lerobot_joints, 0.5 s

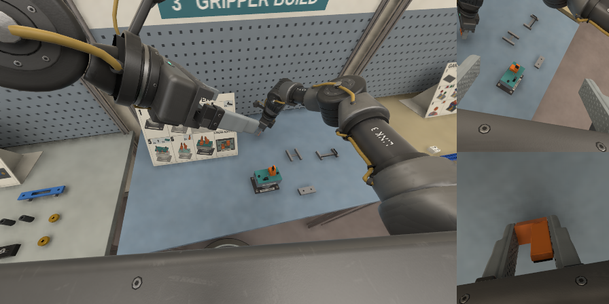R joints 87 13 -125 46 -46 24 -99, 704 -207 896, 14 20 -97, 82 -57 0, 33. L joints 138 29 -87 144 -41 -5 -13, 336 -17 1344, 32 -74 -59, -88 -47 12, 110. Torso joints 818. Base. Camera 124 -4 1505, 59 -4 -81, -6 -100 0
{"right_j1.pos": 86.7, "right_j2.pos": 12.6, "right_j3.pos": -125.1, "right_j4.pos": 46.5, "right_j5.pos": -45.6, "right_j6.pos": 24.1, "right_j7.pos": -98.7, "right_grip.pos": 30, "left_j1.pos": 138.0, "left_j2.pos": 29.0, "left_j3.pos": -87.0, "left_j4.pos": 143.7, "left_j5.pos": -41.3, "left_j6.pos": -4.6, "left_j7.pos": -13.3, "left_grip.pos": 100, "t1.pos": 818.5, "forward.pos": 0.0, "left.pos": 0.0, "turn_left.pos": 0.0}

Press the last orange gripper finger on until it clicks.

{"right_j1.pos": 98.3, "right_j2.pos": 24.9, "right_j3.pos": -120.8, "right_j4.pos": 82.1, "right_j5.pos": -50.0, "right_j6.pos": 13.6, "right_j7.pos": -98.9, "right_grip.pos": 0, "left_j1.pos": 138.0, "left_j2.pos": 29.1, "left_j3.pos": -87.0, "left_j4.pos": 143.7, "left_j5.pos": -41.3, "left_j6.pos": -4.6, "left_j7.pos": -13.4, "left_grip.pos": 100, "t1.pos": 818.5, "forward.pos": 0.2, "left.pos": 0.0, "turn_left.pos": 0.0}
